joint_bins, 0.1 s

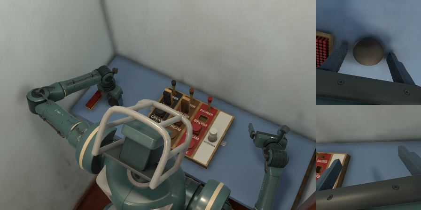R joints 11 28 6 124 -131 77 2, 502 -249 127, 74 40 -54, 35 -92 -19, 110. L joints 87 85 -104 108 85 -74 -157, 367 441 14, 0 0 -100, 0 -100 0, 77. Torso joints 339. Base. Camera -233 -288 1369, 42 33 -84, 52 -85 -7

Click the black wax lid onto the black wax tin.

128 128 128 128 128 128 128 255 128 128 128 128 128 128 128 101 128 128 128 128
